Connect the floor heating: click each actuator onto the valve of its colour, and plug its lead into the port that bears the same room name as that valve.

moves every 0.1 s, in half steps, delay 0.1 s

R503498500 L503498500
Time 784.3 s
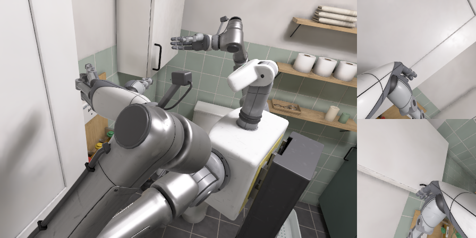C530 R505551502404505471474534590104t509490633i525612635m507613635r489613631e602592545 L471542365492503600600502508104t509510633i525388635m507387635r489387631e451604289

B498497503
B494489510
B489478520
B483467531
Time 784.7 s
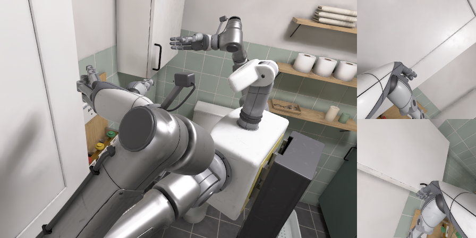C530 R504551501405506469473534590104t509490633i525612635m507613635r489613631e602592546 L472542364490503599600502509104t509510633i525388635m507387635r489387631e454604288

B478457540
B475449547
B473444552
B471441555
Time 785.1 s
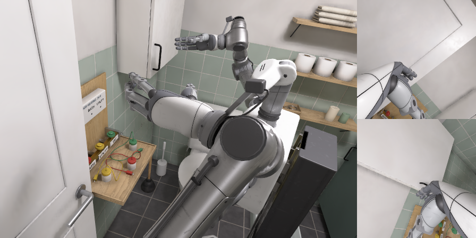C530 R513551502410505456460534585104t509490633i525612635m507613635r489613631e602592559 L501542362477503597597503523104t509510633i525388635m507387635r489387631e493603283

B470439556
R503500500 B471440555
B473444552
B475449547
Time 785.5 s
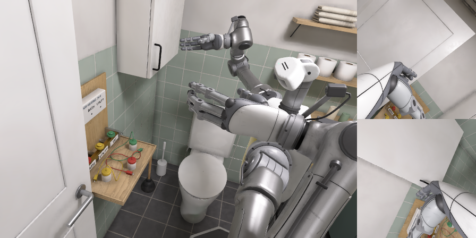C530 R520551503417505444449534579104t509490633i525612635m507613635r489613631e600592570 L527542362463503593593502537104t509510633i525388635m507387635r489387631e525604283

B478457540
B483467532
B489478522
B494489511
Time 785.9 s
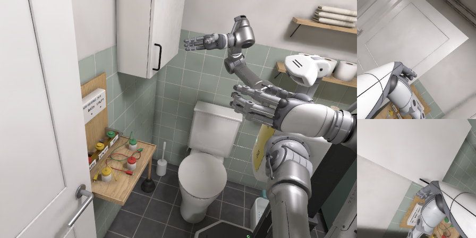C530 R525551505424505435440534573104t509490633i525612635m507613635r489613631e597592581 L548541366453503588588503547104t509510633i525388635m507387635r489387631e557604287

L496502492
hold
hold
hold
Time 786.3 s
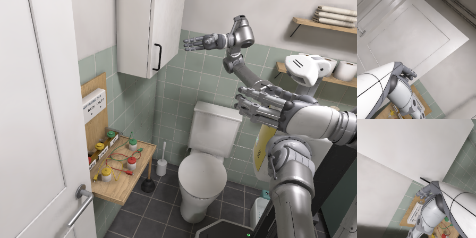C530 R524551504425505434440534572104t509490633i525612635m507613635r489613631e596592583 L549542365452503588588502548104t509510633i525388635m507387635r489387631e562604288

hold
hold
hold
hold
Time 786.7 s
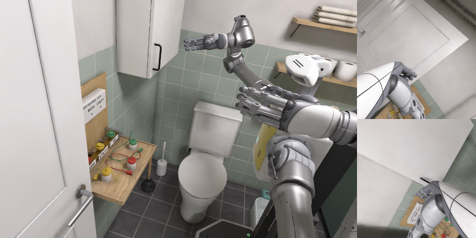C530 R525551505425505435440534572104t509490633i525612635m507613635r489613631e596592583 L549542366452503588588502548104t509510633i525388635m507387635r489387631e562604288

hold
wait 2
Lr500504501
Lr499525499
Li501500500r499561478
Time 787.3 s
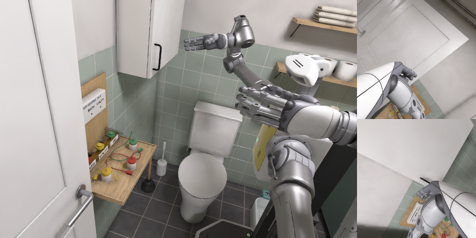C530 R525551504425505435440534572104t509490633i525612635m507613635r489613631e596592583 L549542366452503588588502548104t509510633i525388635m507387635r489387631e562604288

Lr500564450
Lr502540444
Lr502511461
Lr501501488
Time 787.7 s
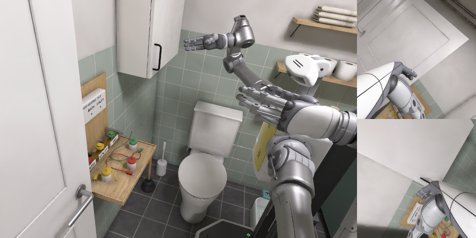C530 R525551504425505435440534572104t509490633i525612635m507613635r489613631e596592583 L549542366452503588588502548104t509510633i526388635m507387635r489457587e562604288

Lr500500496
hold
L503498505503502500500
L503498512505508497500
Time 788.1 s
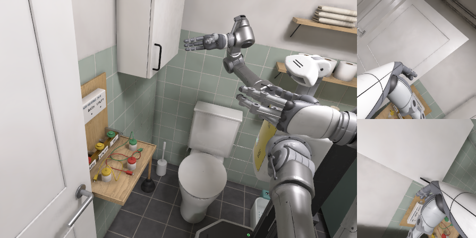C530 R525551504425505435440534572104t509490633i525612635m507613635r489613631e596592583 L549542366452503588588502548104t509510633i526388635m507387635r489457572e562604288

L500496523511514493500
L499496533519520489500
L501496544525526484500
L502494552532534479500e481512511
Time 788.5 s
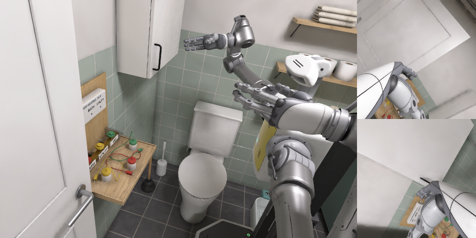C530 R525551504425505435440534572104t509490633i525612635m507613635r489613631e596592583 L549541371462496593592492537104t509510633i526388635m507387635r489457572e561605288

L505492558538540472500e476516511
L507490562543546463500e471522510
L510488564550552453500e473522514
L511482563555558444500e469528516
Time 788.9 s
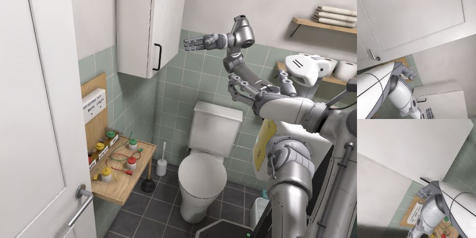C530 R525551504425505435440534572104t509490633i525612635m507613635r489613631e596592583 L550539384487475596594465503104t509510633i526388635m507387635r489457572e557607290

L512478558558562431500e466530517
L507474552561568418500e463530524
L502468545562570406500e461532523
L490466538561574395500e458534527
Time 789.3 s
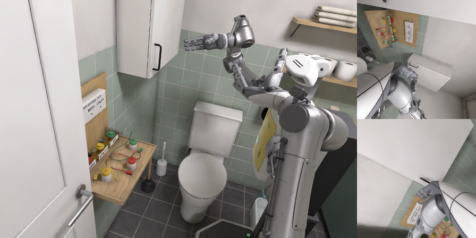C530 R525551504425505435440534572104t509490633i525612635m507613635r489613631e596592583 L552531396503433575544434439104t509510633i526388635m506387635r489457572e549613294

L475466531560576384500e455534531
L454468525559578375500e452534538
L436474523557580369500
L415486526556582363500
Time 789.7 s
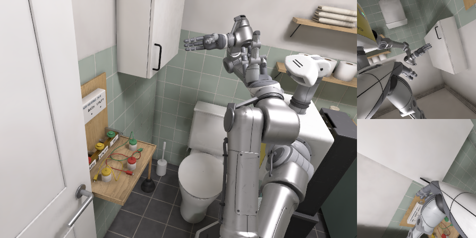C530 R525551504424505435440534572104t509490633i525612635m507613635r489613631e596592583 L544524401473418550463460416104t509510633i526388635m506387635r489457572e543617298

L395504531554580359500
L379524539554578356500e452538547
L370546550554574356500e454532548
L366570559554566356500e457528547
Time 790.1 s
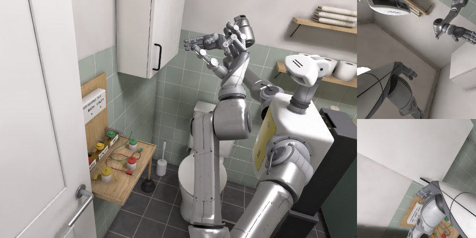C530 R525551505424505435440534572104t509490633i525612635m507613635r489613631e596592583 L516530409428458555433564461104t509510633i526388635m506387635r489457572e531625309

L365598566551556359500e464522545
L367622570550544361500e466518542
L377644571548530364500e467512541
L392662567543516370500e469506539
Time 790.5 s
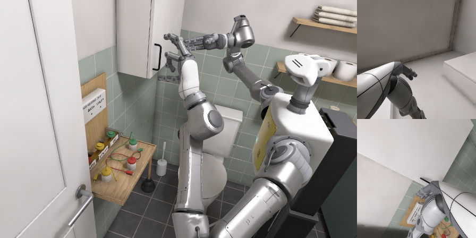C530 R525551505424505435440534572104t509490633i525612635m507613635r489613631e596591583 L491551422431502572504600501104t509510633i526388635m506387635r489457572e526629316

L410676558538504379500e474500533
L430680546532490390500e475498528
L448680533526480400500e475496531
L467672519518472414500e475494534
